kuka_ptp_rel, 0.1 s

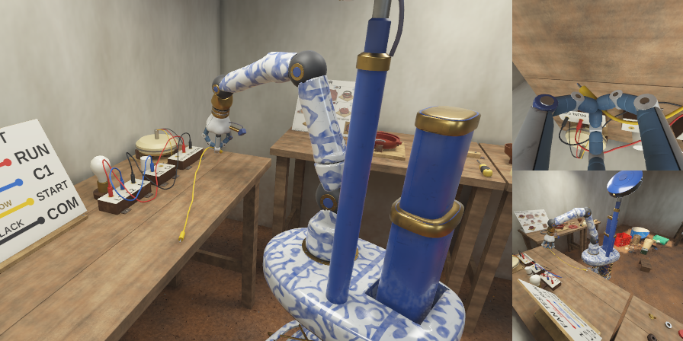R joints -7 16 -5 96 -7 51 -75, 574 -3 111, 30 -11 -95, 16 99 -6, 1, tips 0 -8 130, 8 2 133, -9 2 133. Torso joints 358. Base. Camera -370 763 542, 64 -66 -39, -71 -70 3

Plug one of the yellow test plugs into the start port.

PTP_REL {A1 1.41, A2 1.66, A3 0.27, A4 -3.10, A5 4.03, A6 0.53, A7 1.28}
GRIP(0.0)
